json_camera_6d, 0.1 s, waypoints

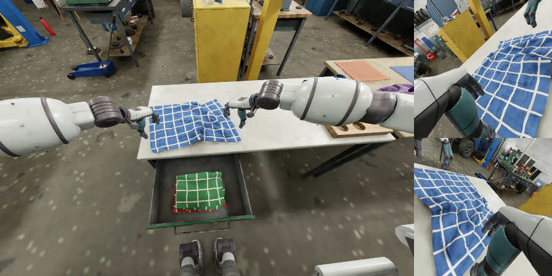R 144 -99 741, 0 55 83, -65 -63 42, 83, tips 21 6 154, 30 109 155, 6 109 155. L -289 -50 712, 0 55 83, -32 79 -52, 80, tips 21 -8 153, 30 -108 155, 6 -108 154. Base. Camera 1444, 0 -55 -84
{"right": {"position": [0.144, -0.099, 0.741], "rotation": [-0.757, 0.546, -0.358, -0.653, -0.631, 0.418], "gripper": 0.083, "thumb": [0.021, 0.006, 0.154], "index": [0.030, 0.109, 0.155], "middle": [0.006, 0.109, 0.155]}, "left": {"position": [-0.289, -0.050, 0.712], "rotation": [0.947, 0.268, -0.179, -0.322, 0.790, -0.522], "gripper": 0.080, "thumb": [0.021, -0.008, 0.153], "index": [0.030, -0.108, 0.155], "middle": [0.006, -0.108, 0.154]}, "base": [0.000, 0.000, 0.000]}

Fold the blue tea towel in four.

{"right": {"position": [0.137, -0.116, 0.752], "rotation": [-0.793, 0.513, -0.329, -0.610, -0.664, 0.433], "gripper": 0.075, "thumb": [0.021, 0.009, 0.154], "index": [0.030, 0.108, 0.155], "middle": [0.006, 0.108, 0.155]}, "left": {"position": [-0.294, -0.065, 0.721], "rotation": [0.971, 0.205, -0.124, -0.240, 0.812, -0.533], "gripper": 0.080, "thumb": [0.022, -0.007, 0.154], "index": [0.029, -0.108, 0.155], "middle": [0.006, -0.108, 0.154]}, "base": [0.000, 0.000, 0.000]}
